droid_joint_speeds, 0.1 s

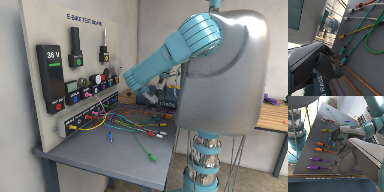R joints 93 63 -122 122 87 -38 -20, 317 -214 88, -18 -13 -97, 25 95 -17, 12, tips 17 28 106, 18 66 108, 6 43 74. L joints 61 -10 -83 53 95 -88 -134, 331 -110 39, -4 -34 -94, 99 -12 0, 13, tips 17 -27 106, 17 -66 108, 6 -43 74. Torso joints 337. Base. Camera -46 750 429, 44 -84 -30, -88 -47 4

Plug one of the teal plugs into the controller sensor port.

[0.00, 0.00, 0.00, 0.00, 0.00, 0.00, 0.00, 0.87, 0.000, 0.000, 0.000, 0.000, 0.000, 0.000, 0.000, 0.000, 0.000, 0.00, 0.05, 0.04, 0.03, 0.02, 0.01, -0.01, 0.66, -0.012, 0.093, 0.061, -0.008, -0.084, 0.060, 0.000, 0.000, 0.000, 0.000, 0.000, 0.000, 0.00]
